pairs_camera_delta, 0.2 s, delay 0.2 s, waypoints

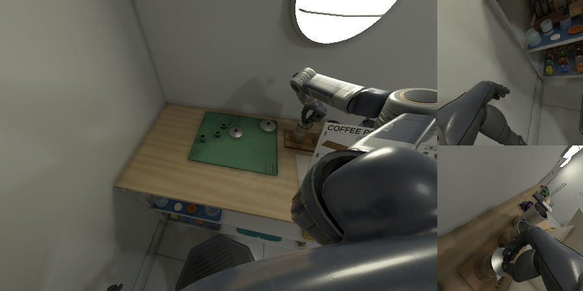R 414 -118 735, 0 60 80, 100 -2 2, 7, tips 16 34 124, 24 57 126, 6 56 125, -10 43 56, -22 41 51. L -376 615 605, 0 60 80, 50 69 -52, 96, tips 15 12 123, 21 -106 124, 4 -106 125, -13 -107 122, -28 -104 102. Base. Camera 1455, 0 -60 -80

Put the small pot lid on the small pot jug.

R: position x=-1 y=+3 z=+3 rotation rx=+0.3 ry=+0.1 rz=-0.2 grip=-7 thumb thumb_x=+2 thumb_y=+13 thumb_z=-4 index index_x=-2 index_y=-8 index_z=-3 middle middle_x=+0 middle_y=-6 middle_z=-3 ring ring_x=+0 ring_y=-1 ring_z=+1 little little_x=+1 little_y=-1 little_z=+1 | L: position x=+0 y=+0 z=+0 rotation rx=-0.1 ry=+0.2 rz=+0.4 | base forward=+0 left=+0 turn_left=+0.0
